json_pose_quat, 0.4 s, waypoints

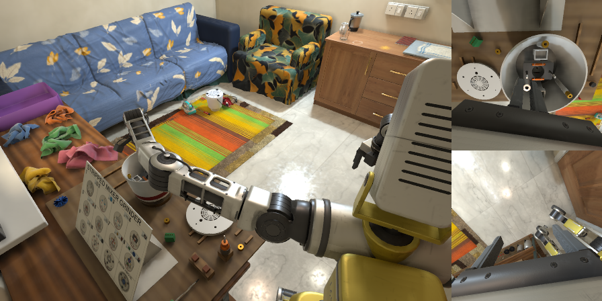R 400 -60 249, 1 0 -100, -71 -70 0, 102. L 282 726 228, -1 0 -100, 67 75 0, 14. Base. Camera -319 218 927, 71 23 -67, 28 -96 -3
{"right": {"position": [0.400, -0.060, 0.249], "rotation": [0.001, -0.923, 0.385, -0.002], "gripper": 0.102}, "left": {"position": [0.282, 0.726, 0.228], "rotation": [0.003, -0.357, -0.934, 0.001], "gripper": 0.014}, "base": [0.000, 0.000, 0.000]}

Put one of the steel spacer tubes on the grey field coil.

{"right": {"position": [0.399, -0.060, 0.249]}, "left": {"position": [0.286, 0.724, 0.207], "rotation": [0.000, -0.361, -0.933, 0.000], "gripper": 0.000}}
